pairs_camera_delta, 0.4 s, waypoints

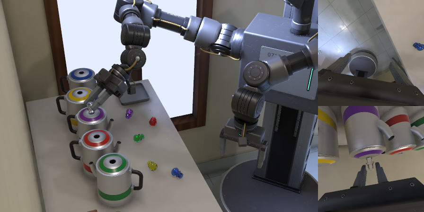R -222 -5 1596, -65 74 -19, 67 44 -60, 26. L 250 156 1484, 1 80 60, -89 -26 37, 110. Camera 1917, -1 -80 -60

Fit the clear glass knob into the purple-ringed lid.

R: position x=+0 y=+9 z=+7 rotation rx=-0.1 ry=+0.0 rz=-0.1 grip=-26 | L: position x=+0 y=+0 z=+0
